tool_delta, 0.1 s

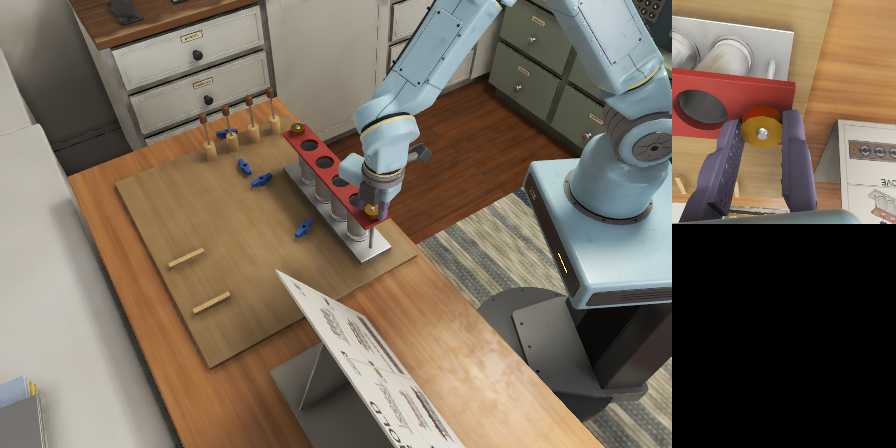R 65 706 624, 0 100 0, 79 0 -62, 29. Camera 1703, -1 76 65, 100 2 0

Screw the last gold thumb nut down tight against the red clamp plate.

R492497500500500557491
